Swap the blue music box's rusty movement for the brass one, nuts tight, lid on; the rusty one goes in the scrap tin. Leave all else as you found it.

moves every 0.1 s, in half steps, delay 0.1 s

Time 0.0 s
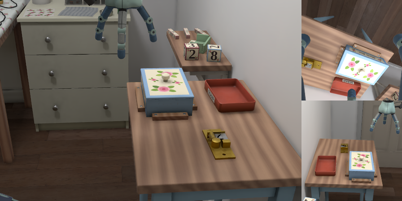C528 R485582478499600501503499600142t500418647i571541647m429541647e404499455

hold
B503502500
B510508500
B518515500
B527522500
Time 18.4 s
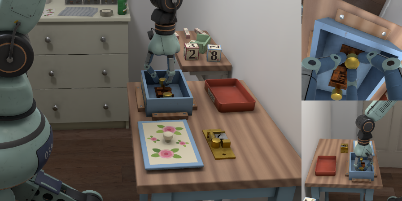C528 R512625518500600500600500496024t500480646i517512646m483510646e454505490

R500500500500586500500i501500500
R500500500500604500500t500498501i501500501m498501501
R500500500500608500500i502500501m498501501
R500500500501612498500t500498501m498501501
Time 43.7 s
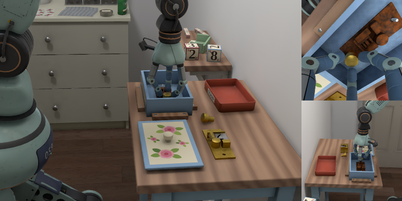C528 R515625494500600500592500538025t500479647i516510647m482511647e451504482

Rt500503500i499499500m501499500
Rt500506497i491495496m509495495
Rt500515492i480489488m520488487
R500500500500492500500t500522487i471483479m530483479
R500500500498452499500t500517491i477487485m524486485
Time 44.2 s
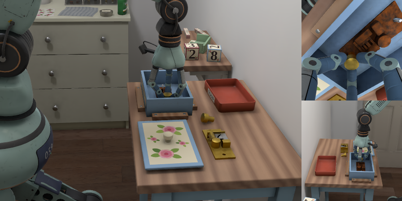C528 R515626494500600500592500539020t500483646i515508646m483510646e452504483

R500498500498412499500
R500498500500394500500t500518490i476487484m525486484
R500500500499390502500t500520489i473485481m528484481
R500498500499388502500t500523486i470484477m531483477
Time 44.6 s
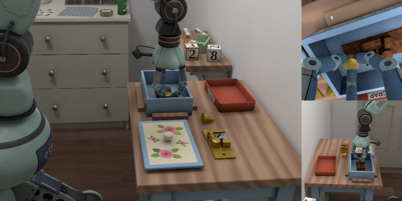C528 R514626494500600500549500587019t500483646i514508646m484509646e452504482

R502498501500390500500t500524485i469483476m532482476
R502498501500388500500
R499498502500388500500
R500498503500388500500
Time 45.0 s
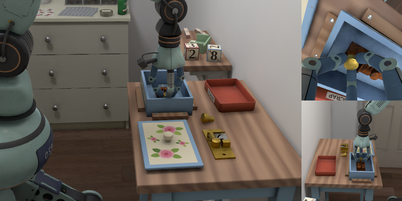C528 R515626493500600500469500595019t500483646i514507646m484509646e452504482

R500498503500390500500t500519490i475488484m525486484
R502498501497388500500t500507497i491496496m509495496
R500498503498396499500t500499500i500501500m499500500
R500500503500434500500t500497500i502502500m497501500
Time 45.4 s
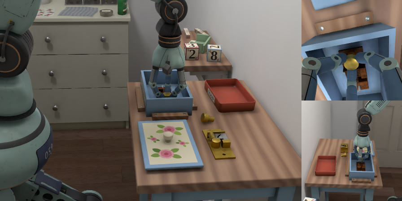C528 R515626493500600500409500541020t500482646i516507646m484509646e452504482

R499500502500484500500t500496500i502502500m496502500
R500500503500542500500
R500500500500590500500
R500500500500610500500t500500499i500501499
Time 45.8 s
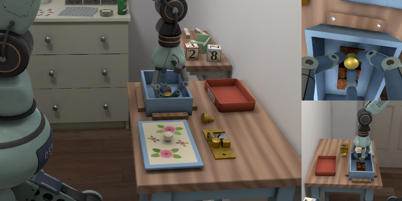C528 R515626494500600500411500545028t500477646i519509647m481511646e452504483

R500500500501610498500i502502500
R500500500501610498500t500499500m499501500
R500500500500610500500i502502500
R500500500500612500500t500498501i502502500
